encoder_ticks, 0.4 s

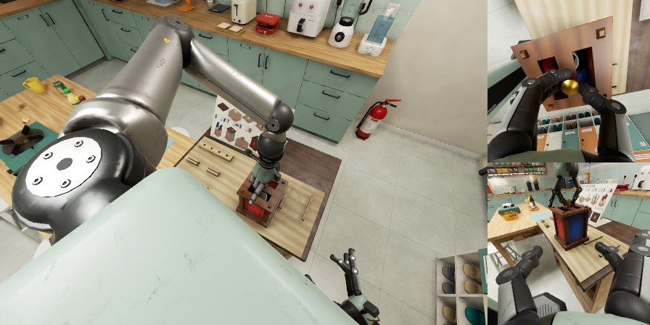R joints 23 66 -96 112 19 29 120, 303 -86 215, 31 94 -14, 95 -31 0, 85, tips 0 -52 145, 23 100 131, 0 50 147, -23 100 131. L joints 94 45 -119 122 -66 -11 -25, 403 213 228, 0 0 -100, 99 -15 0, 22, tips 0 22 144, 23 -5 146, 0 -17 147, -23 -84 143. Torso joints 920. Base. Head 42 55. Camera 107 47 855, 42 38 -83, 67 -74 0
2306,2800,960,3328,2266,2376,3416,85,0,-52,145,23,100,131,0,50,147,-23,100,131,3115,2560,694,3434,1300,1921,1766,22,0,22,144,23,-5,146,0,-17,147,-23,-84,143,920,0,0,2048,2525,2679

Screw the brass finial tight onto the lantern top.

2305,2797,960,3323,2267,2378,3416,85,0,-53,145,23,103,129,0,50,147,-23,103,129,3148,2556,641,3446,1339,1920,1177,7,0,10,140,23,1,142,0,-6,143,-23,-84,143,922,0,0,2048,2524,2679
